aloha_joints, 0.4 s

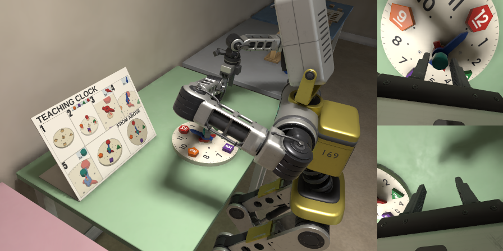R joints 125 81 -120 119 -83 92 46, 350 -360 122, 0 0 -100, -17 -99 0, 62. L joints 104 -1 -107 95 -77 72 115, 350 -81 66, 0 0 -100, 39 -92 0, 43. Torso joints 297. Base. Camera 117 924 845, 24 -77 -60, -93 -35 8
[1.820, -0.023, -1.865, 1.656, -1.338, 1.255, 2.008, 0.39, 2.189, 1.419, -2.095, 2.074, -1.453, 1.607, 0.805, 0.56, 0.297, 0.000, 0.000, 0.000]

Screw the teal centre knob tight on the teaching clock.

[1.842, -0.036, -1.887, 1.646, -1.308, 1.240, 2.382, 0.23, 2.189, 1.420, -2.096, 2.074, -1.453, 1.606, 0.805, 0.56, 0.297, 0.000, 0.000, 0.000]
